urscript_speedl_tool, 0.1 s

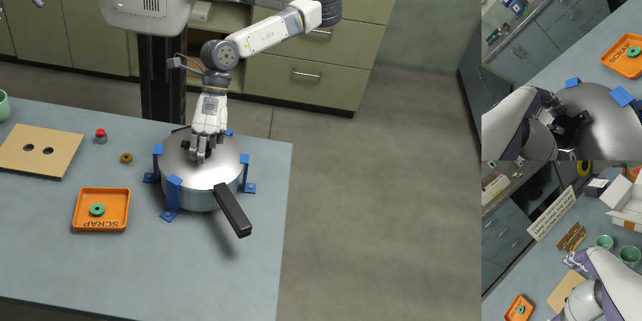R -449 622 1005, 50 58 -65, -87 33 -37, 96, tips 15 -12 123, 21 106 124, 4 106 125, -13 107 122, -28 104 102. L -15 842 844, 0 100 0, 13 0 99, 58, tips 15 -10 125, 24 -83 125, 6 -83 126, -10 -41 60, -22 -40 54. Camera 1777, 7 72 69, 100 -9 0

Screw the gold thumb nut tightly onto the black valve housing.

speedl(in_tool([0.000, 0.000, 0.000, 0.00, 0.00, 0.00]), a=5) # right
rq_move(0) # right
set_thumb([0.000, 0.000, 0.000]) # right
set_index([0.000, 0.000, 0.000]) # right
set_middle([0.000, 0.000, 0.000]) # right
set_ring([0.000, 0.000, 0.000]) # right
set_little([0.000, 0.000, 0.000]) # right
speedl(in_tool([0.001, 0.000, -0.101, 0.00, 0.00, 0.00]), a=5) # left
rq_move(101) # left
set_thumb([0.000, 0.000, 0.000]) # left
set_index([0.000, 0.000, 0.000]) # left
set_middle([0.000, 0.000, 0.000]) # left
set_ring([0.001, -0.004, -0.012]) # left
set_little([0.000, 0.000, 0.000]) # left
